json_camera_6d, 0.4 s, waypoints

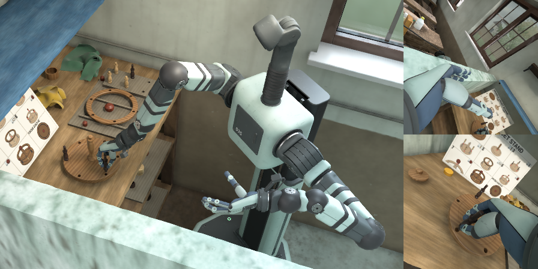R -356 111 1903, -19 84 51, -93 -33 19, 10, tips 13 28 104, 20 49 105, 5 52 105, -8 36 47. L 41 145 1413, -79 -55 28, 62 -68 39, 81, tips 13 10 103, 18 -89 104, 3 -89 105, -11 -90 102. Base. Camera 1553, 9 -69 -72
{"right": {"position": [-0.356, 0.111, 1.903], "rotation": [-0.324, 0.439, -0.838, -0.926, -0.328, 0.186], "gripper": 0.010, "thumb": [0.013, 0.028, 0.104], "index": [0.020, 0.049, 0.105], "middle": [0.005, 0.052, 0.105], "ring": [-0.008, 0.036, 0.047]}, "left": {"position": [0.041, 0.145, 1.413], "rotation": [0.023, -0.482, -0.876, 0.616, -0.683, 0.392], "gripper": 0.081, "thumb": [0.013, 0.010, 0.103], "index": [0.018, -0.089, 0.104], "middle": [0.003, -0.089, 0.105], "ring": [-0.011, -0.090, 0.102]}, "base": [0.000, 0.000, 0.000]}

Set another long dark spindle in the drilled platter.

{"right": {"position": [-0.359, 0.123, 1.913], "rotation": [-0.328, 0.445, -0.833, -0.926, -0.327, 0.189], "gripper": 0.000, "thumb": [0.014, 0.044, 0.099], "index": [0.018, 0.041, 0.102], "middle": [0.005, 0.043, 0.102], "ring": [-0.008, 0.036, 0.047]}, "left": {"position": [0.041, 0.146, 1.412], "rotation": [0.023, -0.483, -0.875, 0.616, -0.683, 0.392], "gripper": 0.081, "thumb": [0.013, 0.010, 0.103], "index": [0.018, -0.089, 0.104], "middle": [0.003, -0.089, 0.105], "ring": [-0.011, -0.090, 0.102]}, "base": [0.000, 0.000, 0.000]}
